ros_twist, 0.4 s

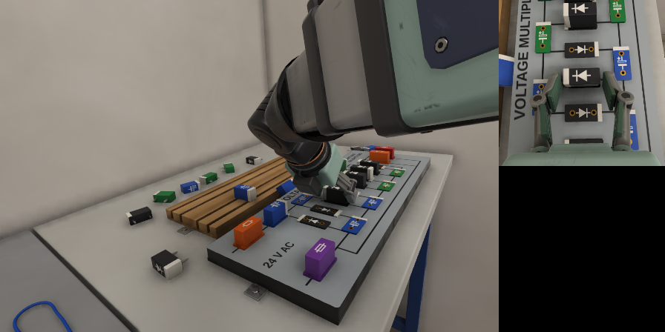R 475 -472 44, 0 -70 -71, -100 0 0, 54. Base. Camera 279 -12 256, 63 -72 -30, -77 -63 -9

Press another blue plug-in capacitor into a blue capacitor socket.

twist: {linear: {x: 0.001, y: 0.001, z: 0.029}, angular: {x: 0.00, y: 0.00, z: 0.00}}
gripper: {position: 0.060}
cmd_vel: {linear: {x: 0.000, y: 0.000}, angular: {z: 0.000}}
